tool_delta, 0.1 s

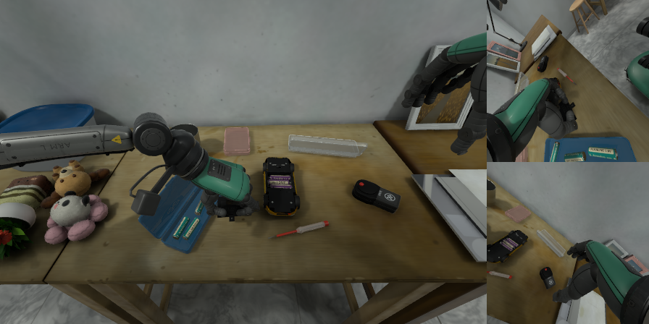R 262 161 262, 0 100 9, -3 -9 100, 88, tips 15 -5 124, 21 98 125, 4 98 126, -12 99 122, -28 99 105. L -31 367 252, 0 100 8, -100 0 5, 10, tips 19 -29 107, 18 -63 108, 6 -45 63, -10 -43 56, -22 -41 51. Base. Head 5 25. Camera 416, -2 67 74, 100 2 0

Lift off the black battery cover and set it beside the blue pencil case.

R500500500500500500501t501500500i500500500m500500499r500500500l500500500 L509501527500500500490t500487493i503513493m500501500r500500500l501501501 B500500500 E499500
